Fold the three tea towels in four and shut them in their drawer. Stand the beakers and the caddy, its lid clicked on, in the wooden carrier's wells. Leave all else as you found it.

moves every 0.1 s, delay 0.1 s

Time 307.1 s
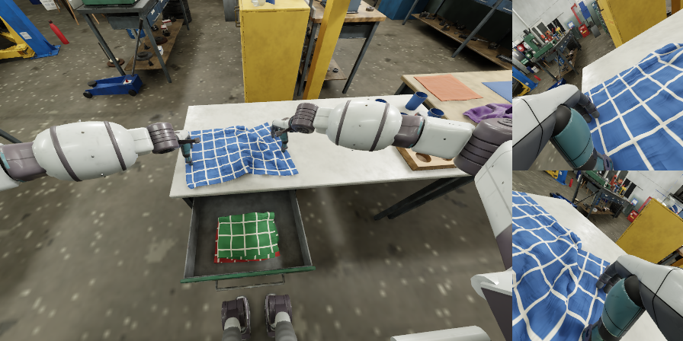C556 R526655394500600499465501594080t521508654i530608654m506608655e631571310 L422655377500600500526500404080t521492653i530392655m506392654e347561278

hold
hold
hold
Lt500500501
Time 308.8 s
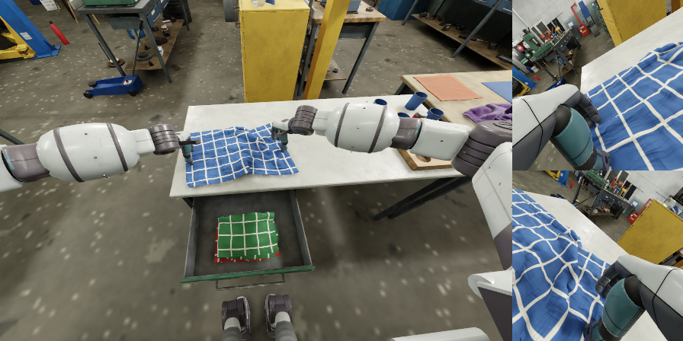C556 R525657395500600501464499593060t521513653i530594655m506593654e630572311 L422657377500600500526500404059t521486653i529407655m506406654e348562279

Rt500506500i500495500m500495500 Lt501494500i500505500m500504501
Rt500506500i500495500m500495500 Lt501494500i501505500m500504501
Rt500506500i500495500m500495500 Lt501494500i501505500m500504500
Rt501506500i500495500m500495500 Lt500494500i500505500m500505500
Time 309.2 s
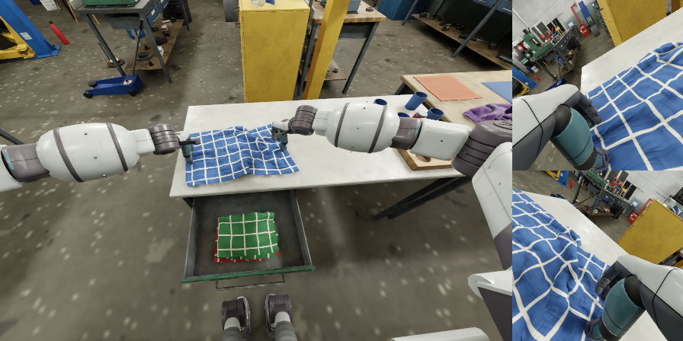C556 R525657395500600500464500593050t521518653i529589655m506587654e630572311 L422656377500600500526500404050t521482653i530412655m506411654e348562279

Rt501506500i500495500m500495500 Lt500494500i500505500m500505500
Rt501506500i500495500m500495500 Li500505500m500504500
Rt500506500i500494500m500495500 Lt501494500i500505500m500505500
Rt500506500i500494500m500495500 Lt501494500i500505500m500505500
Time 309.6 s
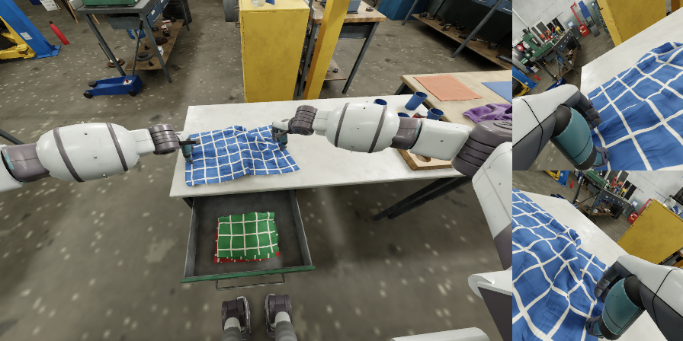C556 R525657395500600500464500593039t521523653i529583655m506581654e630572311 L422656377500600500526500404041t521478653i530418655m506416654e348562279

Rt500506500i500494500m500495500 Lt501494500i500505500
Rt500507500i500494500m500495500 Lt501494500i500505500m500505500
Rt500507500i500494500m500495500 Lt500493500i500505500m500504500
Rt500507500i500494500m500495500 Lt500493500i500506500m500504500
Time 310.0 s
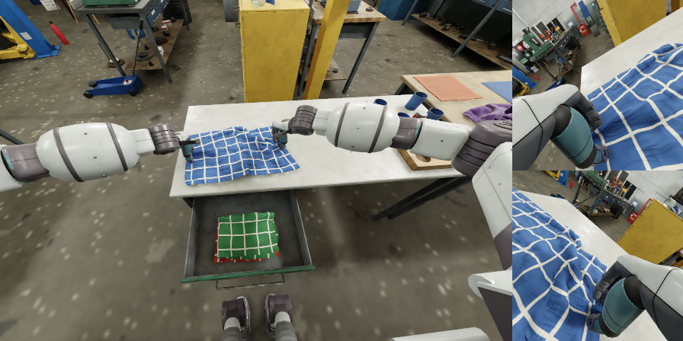C556 R525657395500600500464500593026t521529654i529577655m506575654e630572311 L422656377500600500526500404031t521474653i530424655m506422654e348562279

Rt500507500i500494500m500495500 Lt500493500i500506500m500505500
Rt501507500i500494500m500495500 Lt501493500i500506500
Rt501507500i500494500m500495500 Lt501493500i500506500m500505500
Rt500507500i500493500m500495500 Lt501492499i500506499m500505500
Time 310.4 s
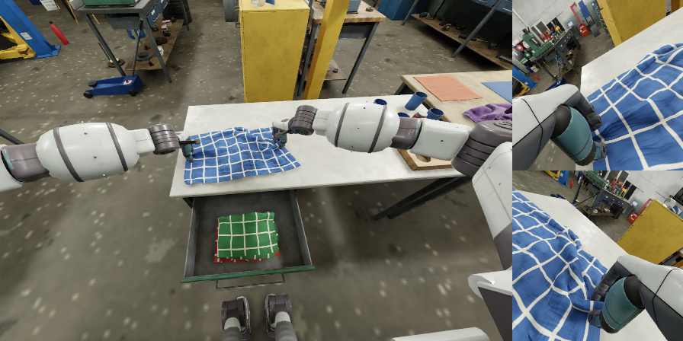C556 R525657395500600500464499593013t521536654i529570655m506569655e630572311 L422656377500600500526500404020t521469654i530430655m506427654e348562279

Rt500507500i500493500m500495500 Lt501492499i500507499m500505500
Rt500507500i500493499m500495500 Lt500493499i500506499m500505500
Rt500508500m500495500 Lt500495500m500505500
Rt500509499 Lt500495500m500505500
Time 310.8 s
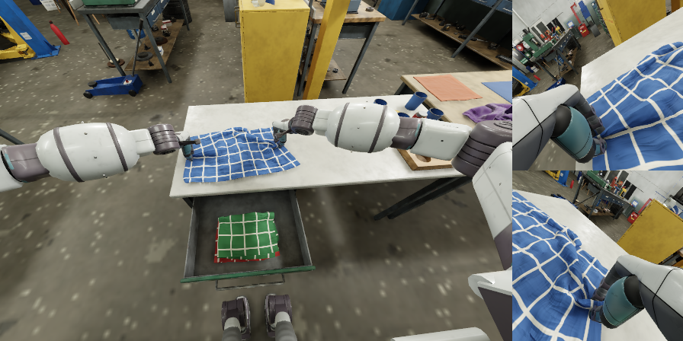C556 R525657395500600500464500593001t521542654i529563655m506563655e630572311 L422656377500600500526500404007t521462653i530437655m506433654e348562279

Rt501515496i500490497m500495498 L500505501t500499500i500502500m500505500
Rt503526491i499483493m501491495 Lt501494499i500503499m500502499
Rt504535486i499477490m501488494 Lt502482495i499510496m501505497
Rm502488493 Lt503471491i498517493m501508496
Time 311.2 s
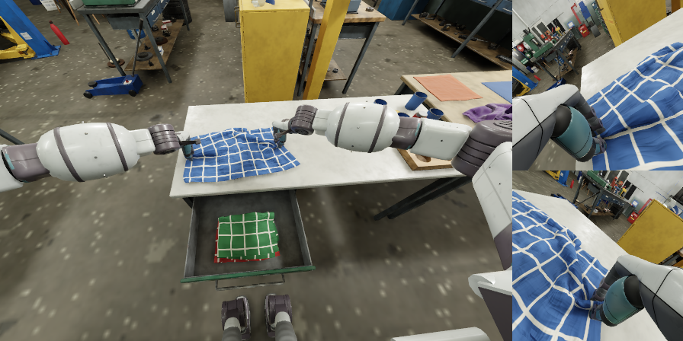C556 R525657395500600500464500593000t521543655i529563655m505563656e630572311 L422656377500600500526500404004t521462653i530439654m506437654e348562279

Lt504468488i498519491m501509495
Lt504470489
Li502519492m500508496
hold
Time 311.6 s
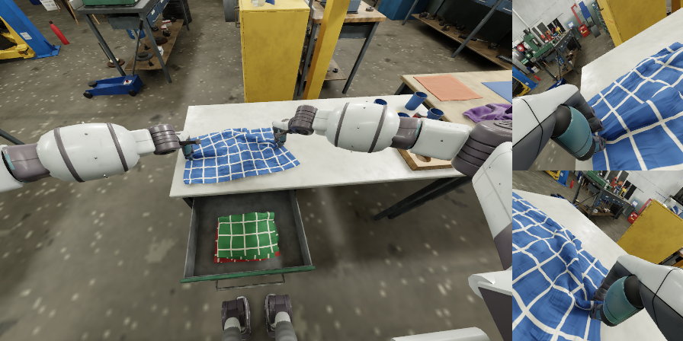C556 R525657395500600500464500593000t521544654i528563655m508562655e630572311 L422657377500600500526500404000t521459653i531440654m506438653e348562279

Lt504470489m501509496
Lt504468488m501509496
R500504501 L499503500
R501499501e501495501 L499499500
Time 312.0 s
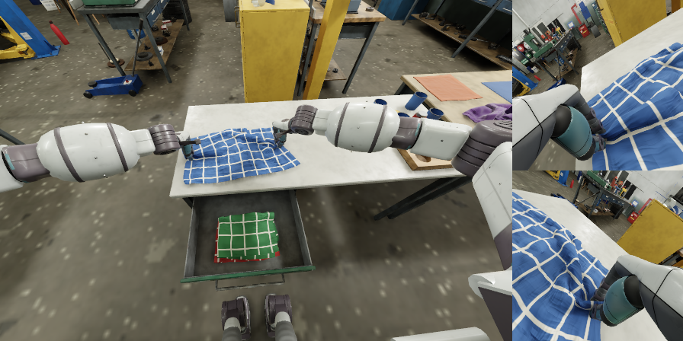C556 R525657395500600500464500593000t521544654i528563655m508562655e630572311 L422657377500600500526500404000t520459653i530441654m506439654e348562279

R502493501 L499494500
R503485501 L500485500
R504479500 L500479500
R506475500500502500500 L500476500
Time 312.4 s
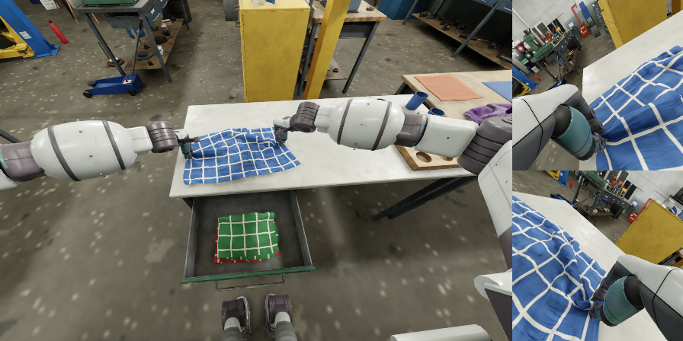C557 R527653395500600500464500593000t521544654i528563655m508562655e631569310 L422652377500600500526500404000t520459653i530441654m505440654e347561278

R507476500499503500500 L500477501499501500500m502508496e497487499
R507477500499505500500 L500477503499503500500e497486500
R508478501500506500500 L499478505500503500500e497487499
R509481500500506500500 L499481506500503500500m500509495
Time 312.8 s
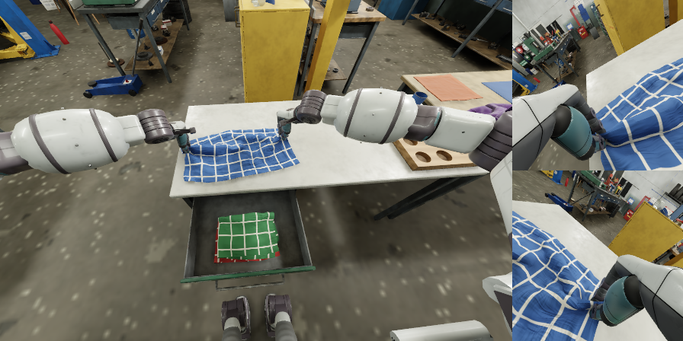C556 R529642395500600500469500595000t521544654i528563655m508562655e634565309 L422643378500600500524500403000t521459653i530441654m507440654e346556277

R508482500500505500500 L499482507500503500500
R506488499 L500487505
R504492500500502500500 L500492504
R502496500500502500500 L500496503
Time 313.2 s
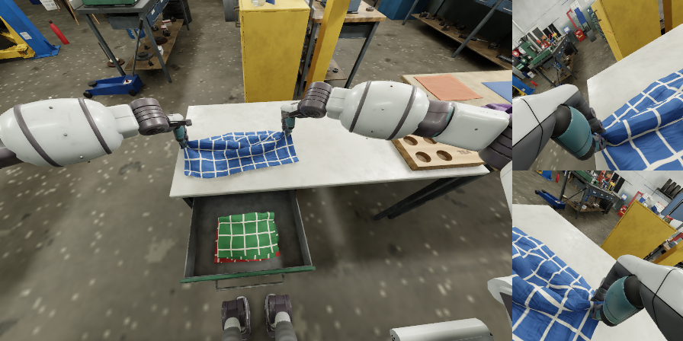C556 R532636395500600500474500597000t521544654i528563655m508562655e636563308 L422636380500600500521500402000t520459653i530441654m505441653e345553277

hold
hold
hold
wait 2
R502495501500501500500e501494501 L500495503500501500500
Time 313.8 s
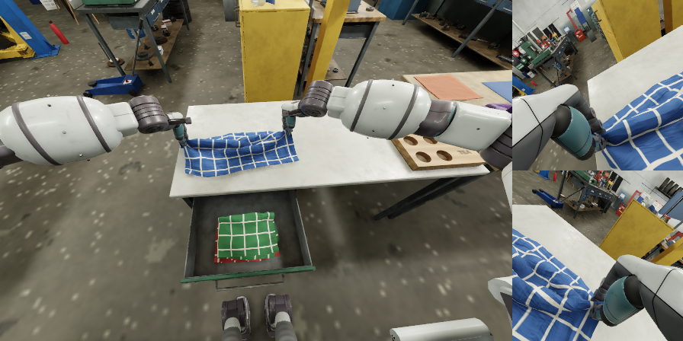C556 R533635395500600500476500597000t521544654i528563655m508562655e637562307 L422636380500600500521500402000t520459653i530441654m505441653e345552277

R503489503501502500500 L500489506501503500500
R505481506502504500500 L500482511502504500500
R506479508502505500500 L500479514502504500500
R507476511503506500500 L500477517503504500500e501489504
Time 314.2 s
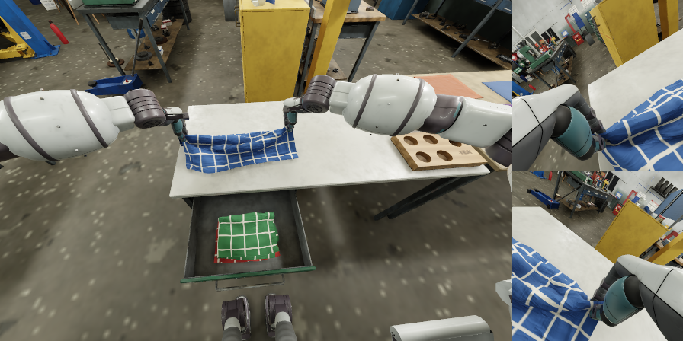C556 R534630396500600502480498598000t521544654i528563655m508561655e637560307 L422630384500600502517502401000t520459653i530441654m505441653e345551277

R507478513503507500500 L500477519503505501500
R506479515503507501500 L500479521503505501500
R505481517503506501500 L500481522503505500500
R504483519503504500500e496493505 L499483524504503500500
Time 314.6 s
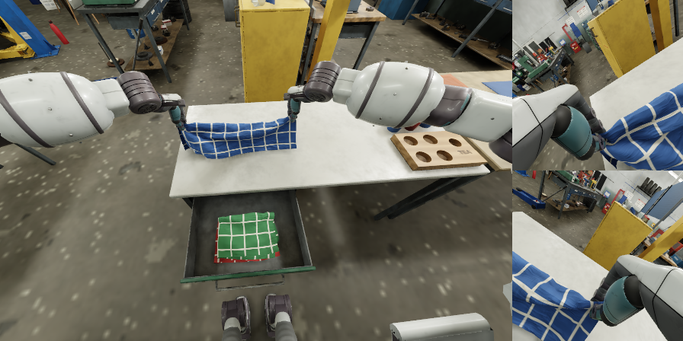C556 R537621402499600506489494599000t521544654i528563655m508561655e637558308 L422621392499600506511506401000t521459653i530440654m505441653e346547279

R503485521504501500500e496493505 L500484525504501500500
R503485524504500500500e496494505 L501485526504500500500
R504489525504500500500e495497506 L501489526504500500500
R503489527504500500500 L501489526504500501500
